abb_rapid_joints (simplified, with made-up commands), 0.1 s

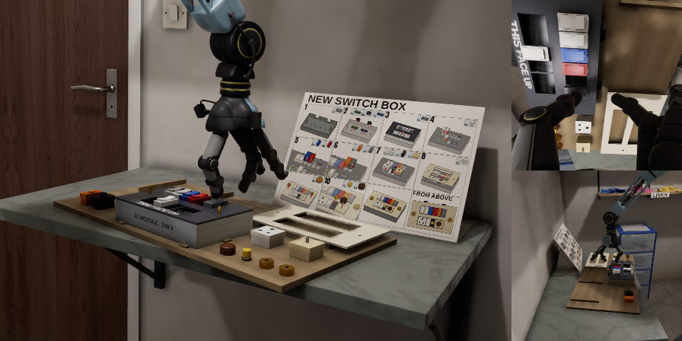R joints 36 45 7 95 -7 41 -13, 674 -364 99, 0 1 -100, 98 -22 0, 52, tips 0 -39 176, 30 122 159, 0 36 178, -30 122 159. Torso joints 529. Camera -355 -970 374, 86 46 -20, 48 -88 4
MoveAbsJ [36.0,44.5,7.2,94.7,-6.8,41.3,-13.3], v10, fine, tool0;
g_MoveTo 52.0;
Set_thumb [0.0,-38.9,175.6];
Set_index [30.3,122.2,159.0];
Set_middle [0.0,36.4,177.9];
Set_ring [-30.3,122.2,159.3];
Set_torso [528.5];

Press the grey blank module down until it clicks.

MoveAbsJ [35.7,45.5,6.9,94.7,-7.0,40.3,-13.1], v80, fine, tool0;
g_MoveTo 52.5;
Set_thumb [0.0,-39.2,175.6];
Set_index [30.3,124.4,157.1];
Set_middle [0.0,36.7,177.8];
Set_ring [-30.3,124.6,157.6];
